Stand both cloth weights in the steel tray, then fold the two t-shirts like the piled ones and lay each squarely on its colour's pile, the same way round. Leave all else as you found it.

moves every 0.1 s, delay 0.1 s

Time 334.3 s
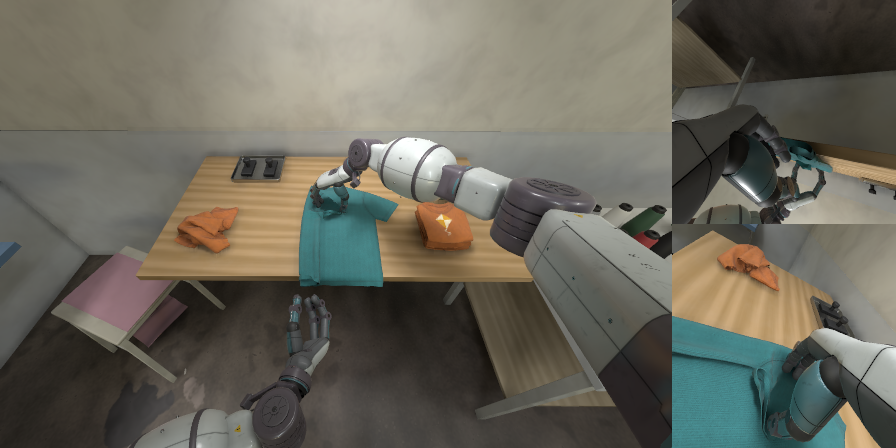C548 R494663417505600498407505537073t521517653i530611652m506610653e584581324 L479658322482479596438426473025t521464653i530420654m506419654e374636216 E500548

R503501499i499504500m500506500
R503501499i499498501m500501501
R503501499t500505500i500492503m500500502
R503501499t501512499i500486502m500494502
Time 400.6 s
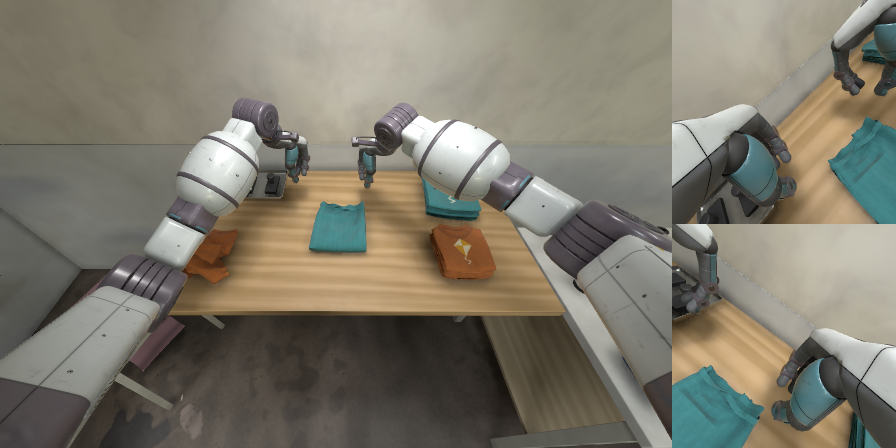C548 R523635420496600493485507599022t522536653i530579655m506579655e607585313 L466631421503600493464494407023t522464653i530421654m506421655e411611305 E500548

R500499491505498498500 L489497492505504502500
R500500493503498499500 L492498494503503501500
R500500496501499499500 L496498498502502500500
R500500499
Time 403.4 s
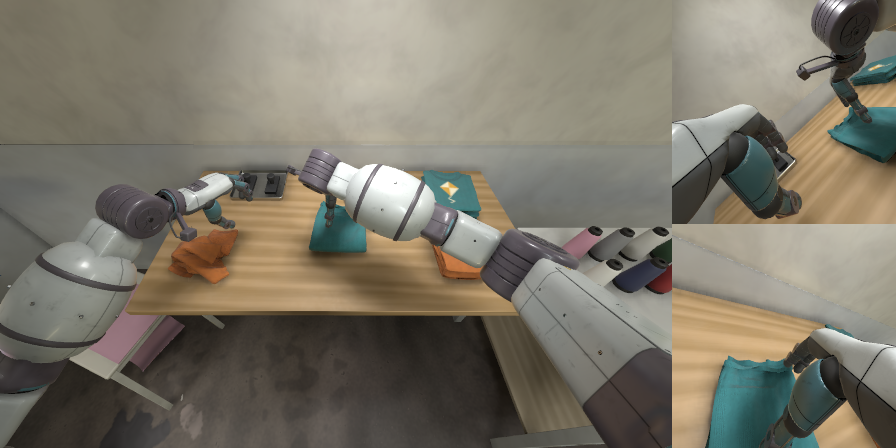C548 R503647395500600500561500579112t521492653i530624655m505624655e585603313 L432625371517591537461541417064t521484653i530400654m506400655e366626237 E500548

R497508497500507499500 L488506468506500497500
R498509498500506499500 L488506467506500497500
R498511498500506500500 L488507467506500497500
R499511498500507500500 L488507467507500497500
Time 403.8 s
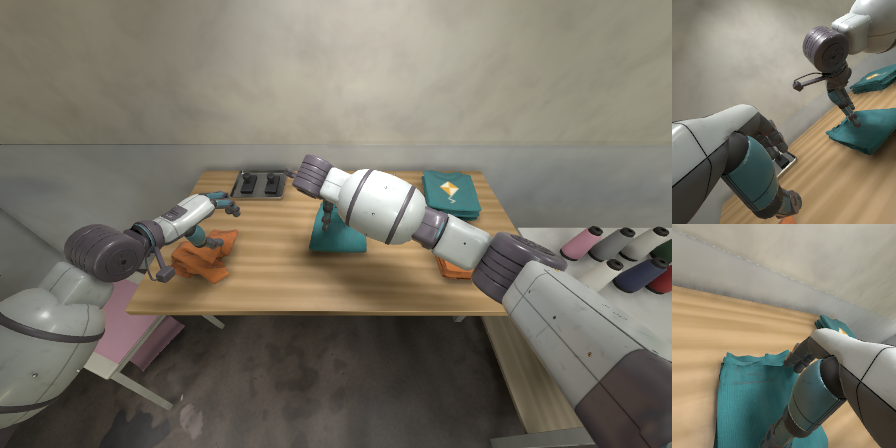C548 R502652394500600500570500572112t521492653i530624655m505624655e581605313 L426627355521586547464551422064t521484653i530400654m506400655e361624209 E500548

R499511498500507500500 L489507468507500497500
R500513499 L490508471507500497500e500491454
R500514500 L492509476506500497500e500490461
R500512501 L494509482505500497500e497487471
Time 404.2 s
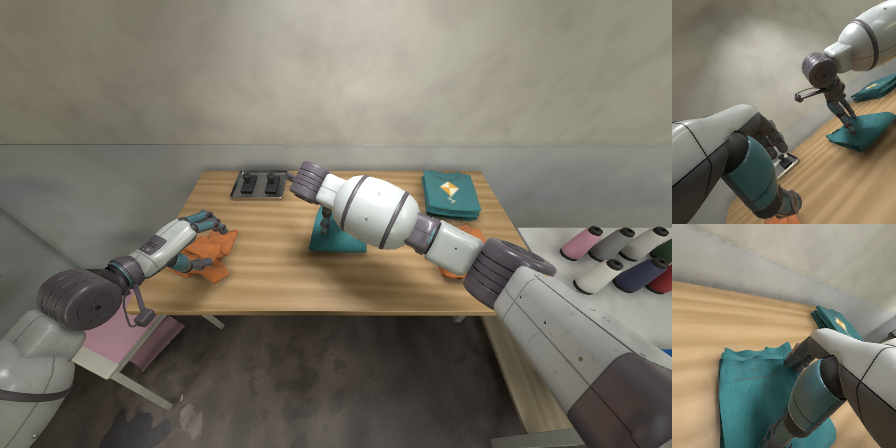C548 R501657393500600500574500567112t521492653i530624655m505624655e578608312 L423630343525579555466561428064t521484653i530400654m506400655e360620189 E500548

R500509501 L495506487504500498500e495487480
R500506500t500504501i500498501m500499500 L497504493e497493490
Rt500507502i500496501m500498500 Le499498497
hold
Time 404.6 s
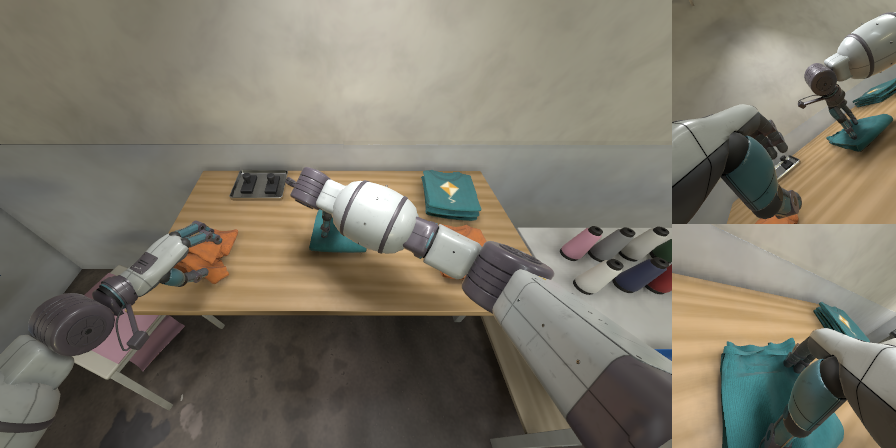C548 R501660394500600500574500567108t521494654i530622656m505624655e578609311 L421631340527577558468564431064t521484653i530400654m506400655e359616184 E500548

Rt500505501i500497500 L500501500
hold
hold
hold
Rt500498500i500501500
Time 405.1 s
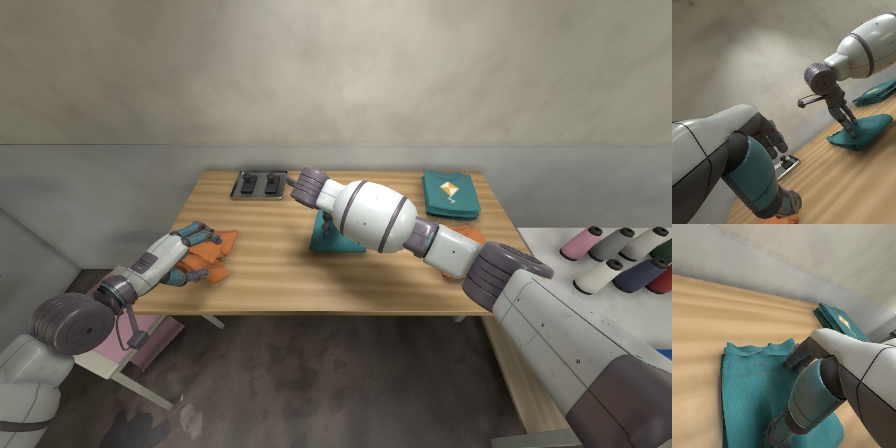C548 R501660394500600500574500567102t521498655i530620656m506623655e578609311 L421631340527577558467564430064t521484653i530400654m506400655e359616184 E500548

Rt500497499i500502500
Rt500496499m500501500
Ri500502499
Rt500497499
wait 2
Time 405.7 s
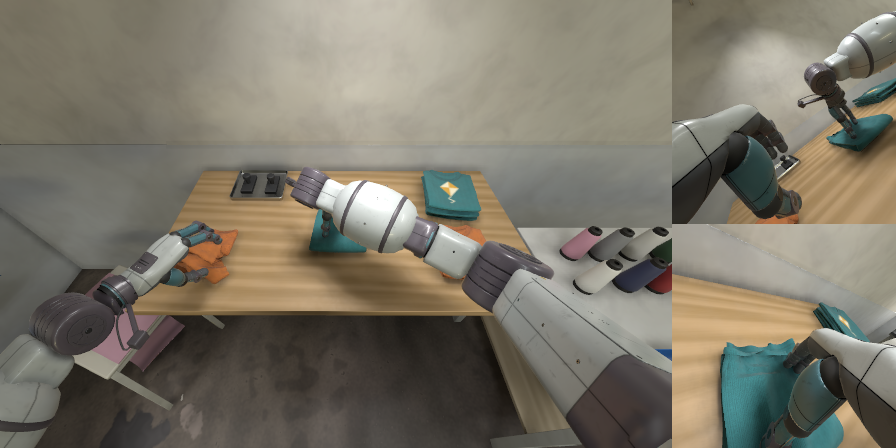C548 R501660394500600500574500567108t521494654i530622655m506623655e578609311 L421631340527577558467564430064t521484653i530400654m506400655e359616184 E500548

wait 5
R500502500
R500503500
R500504500
R500503500
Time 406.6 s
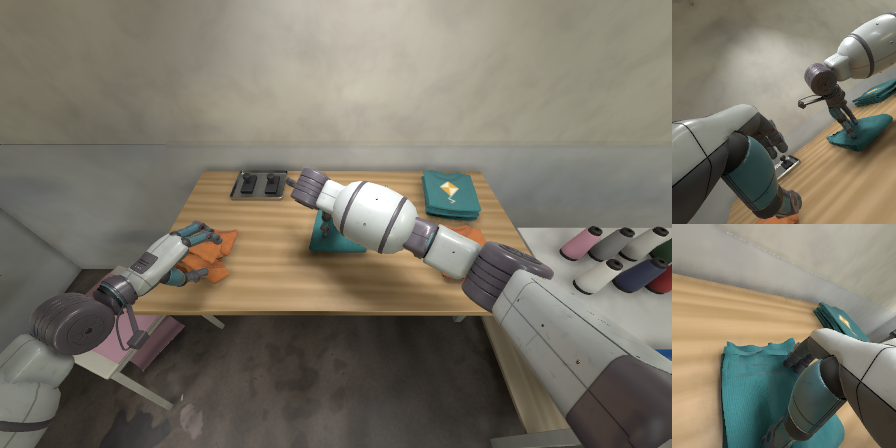C548 R501661394500600500574500567108t521494653i530622655m506623655e577609311 L421631340527577558467564430064t521484653i530400654m506400655e359616184 E500548

R500504500
R500504500
R500504500
R500504500
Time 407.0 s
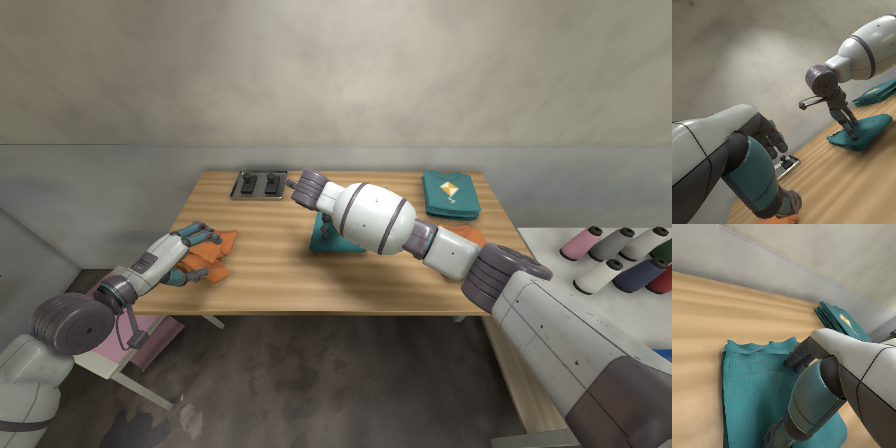C548 R501662394500600500574500567109t521494653i530622655m505624655e577610311 L421631340527577558467564430064t521484653i530400654m506400655e359616184 E500548

R500500500
hold
hold
hold
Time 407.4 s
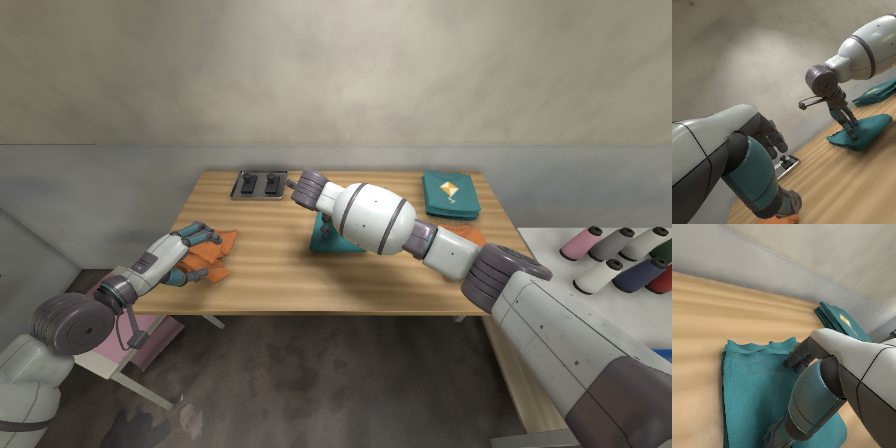C548 R501662394500600500574500567109t521494653i530622655m505624655e577610311 L421631340527577558467564430064t521484653i530400654m506400655e359616184 E500548

hold
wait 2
R501502500500496500500
R501502499500492500500
R501502499500489500500
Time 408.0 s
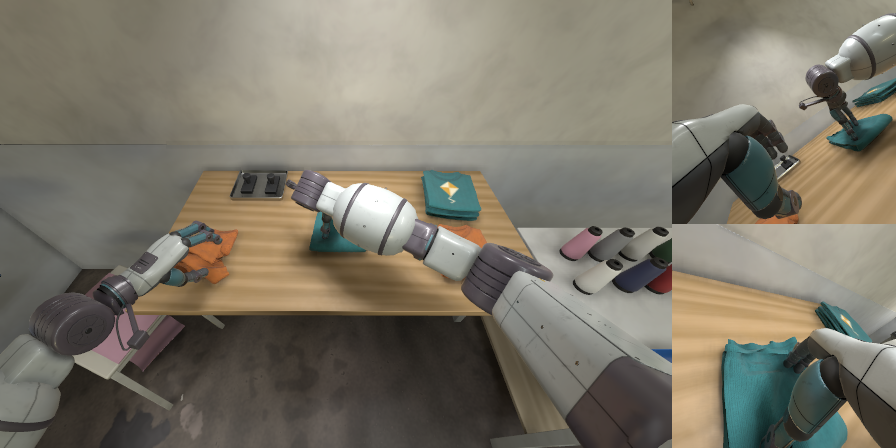C548 R502662394500600500572500569109t521494653i530622655m505624655e578610310 L421631340527577558468564430064t521484653i530400654m506400655e359616184 E500548

R501502500499488500500
R501501500499488500500
R500501500500488500500
R500502500500488501500
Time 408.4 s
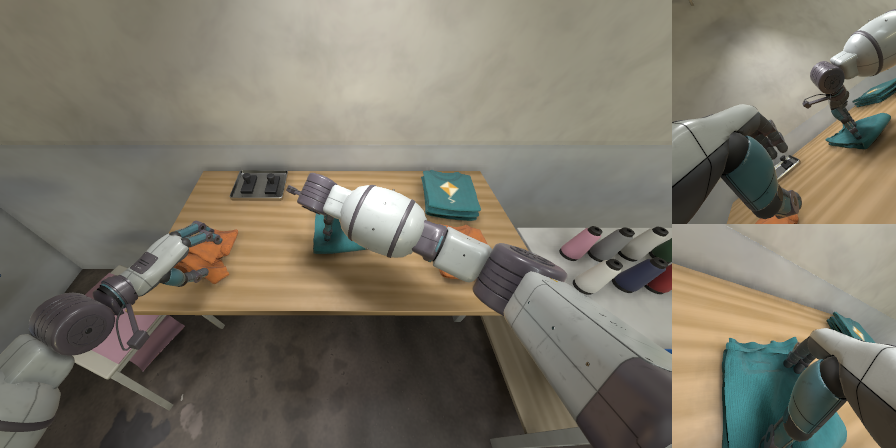C548 R502662394501600500560500580109t522494653i530622655m505624655e583609310 L421631340527577558467564430064t521484653i530400654m506400655e359616184 E500548

R500502500500487501500
R501501501500487501500
R501501501500487501500
R500502500499486501500
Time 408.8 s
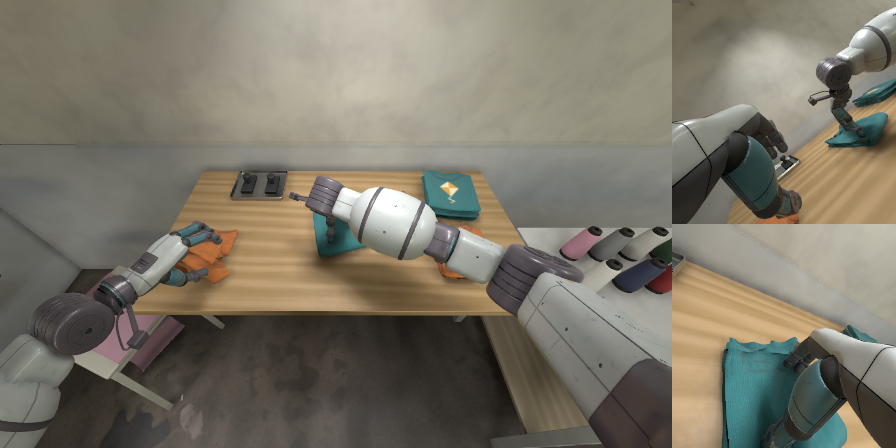C548 R502662394501600500544500590109t522494653i530622655m505623655e589607309 L421631340527577558467564430064t521484653i530400654m506400655e359616184 E500548

R501502500499485500500
R500502500500485500500
R500502500500485501500
R501501501499485501500
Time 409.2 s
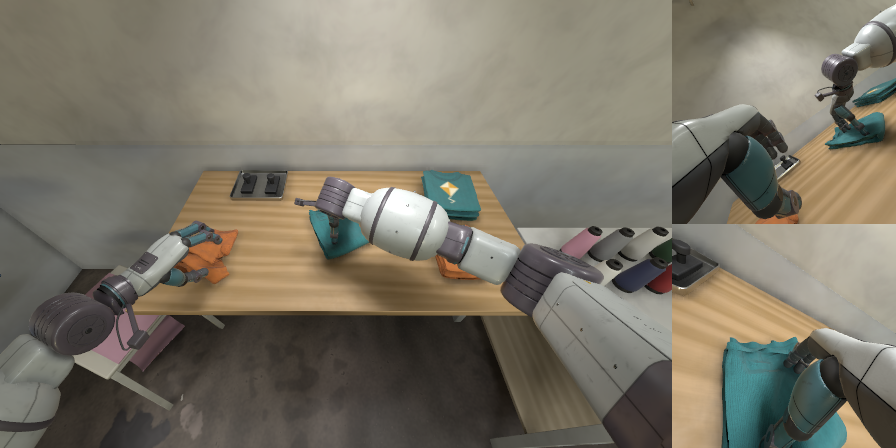C548 R502662394501600500524500597109t522494653i530622655m505623655e595606307 L421631340527577558467564430064t521484653i530400654m506400655e359616184 E500548

R501501501499484501500
R501502500500483501500
R500502500500483501500
R500502499499483501500
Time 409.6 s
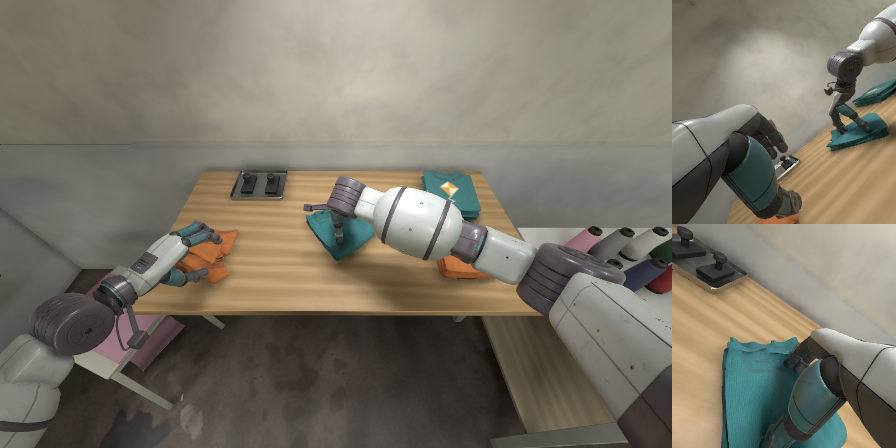C548 R502662394501600500498500600109t522494653i530622655m505623655e602603306 L421631340527577558468564430064t521484653i530400654m506400655e359616184 E500548

R500502497499483501500
R500502494499482501500
R501502491499482500500
R501502489499481500500
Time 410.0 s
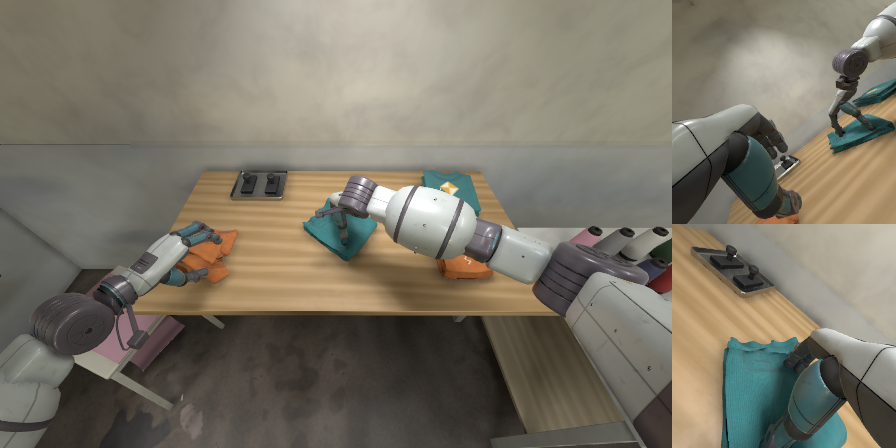C548 R502662392501600500473500596109t522494654i530623655m505624655e608600304 L421631340527577558468564430064t521484653i530400654m506400655e359616184 E500548

R500502488499481501500
R500502487499481501500
R500502486499482501500
R500502490499488501500
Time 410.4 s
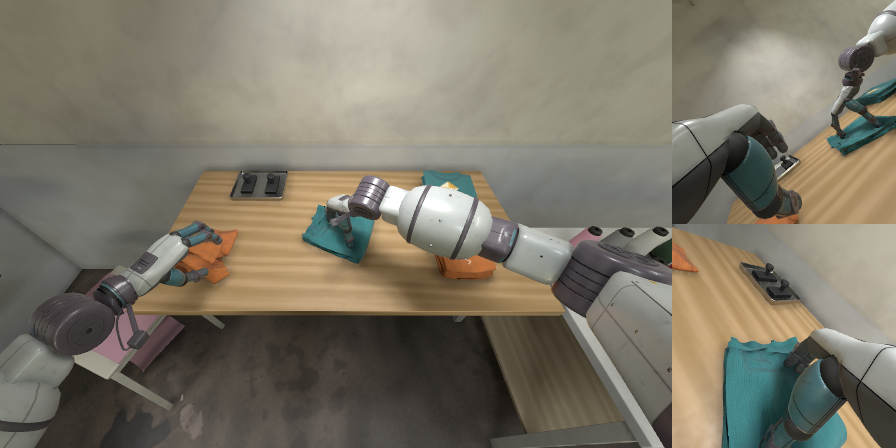C548 R502662387501600501447500585109t522494654i530623655m505624655e614597303 L421631340527577558468564430064t521484653i530400654m506400655e359616184 E500548

hold
hold
hold
hold
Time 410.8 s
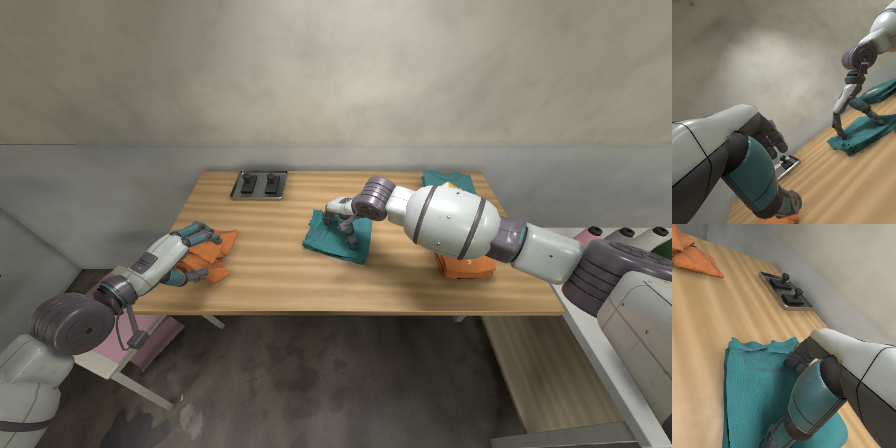C548 R501662385500600501441499581109t521494654i530623655m505624655e614596302 L421631340527577558467564430064t521484653i530400654m506400655e359616184 E500548

Rm501499500
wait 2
R501502500499499499500
R501502496499495499500
R500502491498490500500
R500502488498487500500
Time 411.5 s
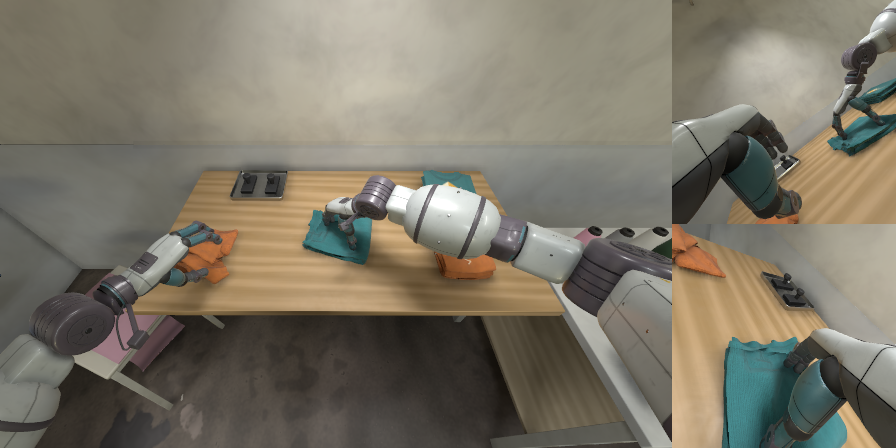C548 R501662384500600500439500579109t521494654i530623655m506624654e615595302 L421631340527577558468564430064t521484653i530400654m506400655e359616184 E500548

R500502487499486500500
R500502487499485500500
R501502487499485500500
R501502486499485500500
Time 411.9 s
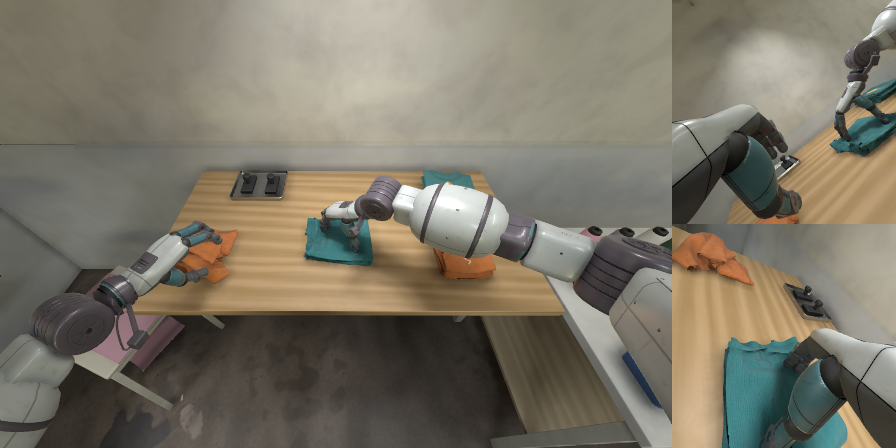C548 R501662379500600500424500565109t521494654i530623655m506624654e618593302 L421631340527577558467564430064t521484653i530400654m506400655e359616184 E500548

R500502485498484500500
R500501485498483500500
R500501486499483500500
R500502485499483500500
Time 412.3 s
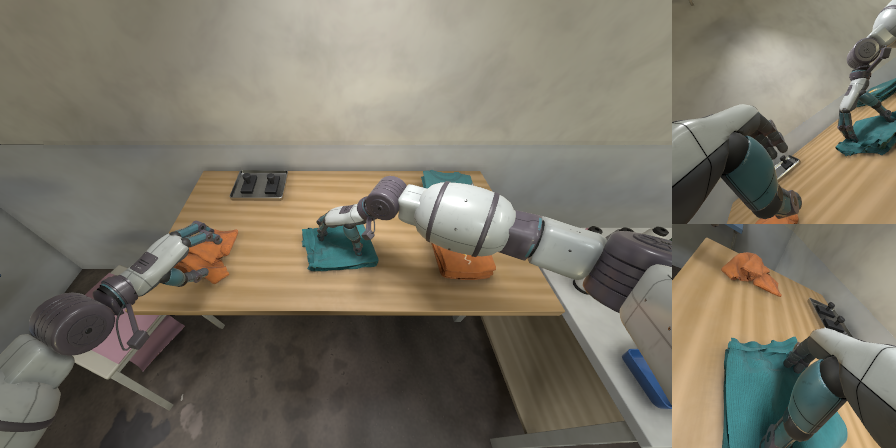C548 R501662373500600500411500546109t521494654i530623655m506624654e620590302 L421631340527577558467564430064t521484653i530400654m506400655e359616184 E500548

R500502484499483500500
R500501484499482500500
R500502484498481499500
R500502484498481499500
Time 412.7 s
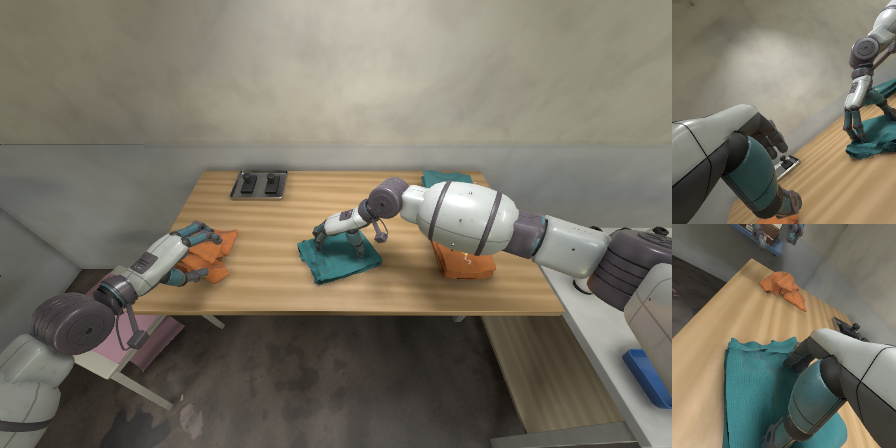C548 R501662366500600500402500519108t521494654i530623655m506624654e620589302 L421631340527577558467564430064t521484653i530400654m506400655e359616184 E500548

R500501483499482500500
R501502483499482500500
R501502484499481500500
R500501484499481500500
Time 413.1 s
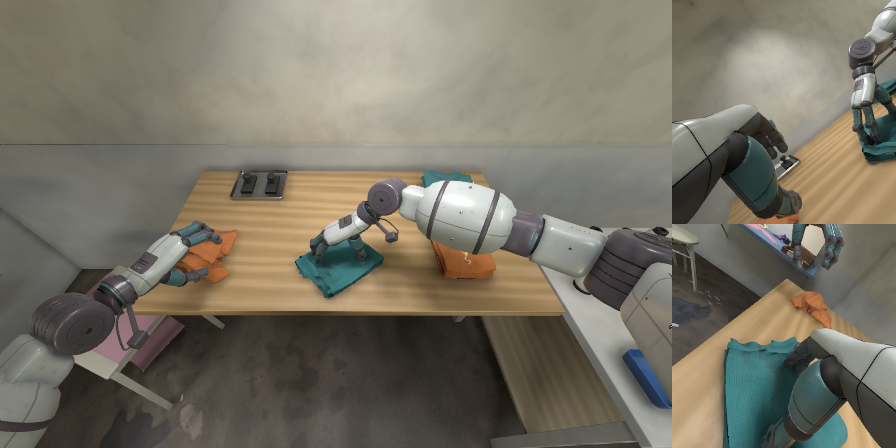C548 R502662359500600500400500491109t521494653i530623655m506624654e619590303 L421631340527577558467564430064t521484653i530400654m506400655e359616184 E500548

R499501484499482499500
R499502484499482499500
R500501485499483500500
R500501485499483500500
